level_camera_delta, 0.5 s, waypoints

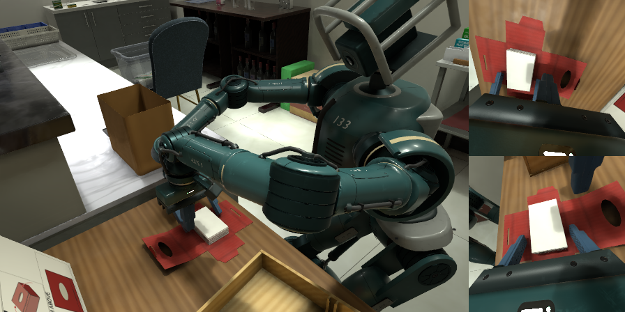R -114 584 624, 47 65 -59, -78 0 -62, 86. L -133 527 548, -4 100 -1, -79 -4 -62, 0. Base. Camera 600, -3 54 84, 100 6 0

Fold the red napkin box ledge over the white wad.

R501513501502500501500 L605510580502500497500 B500500500
